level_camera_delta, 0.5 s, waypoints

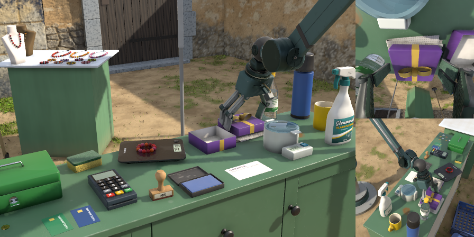R 227 530 1431, -18 93 32, -87 0 -48, 146. Camera 580, -1 34 94, 100 2 0

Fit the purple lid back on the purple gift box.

R499504501500500500479
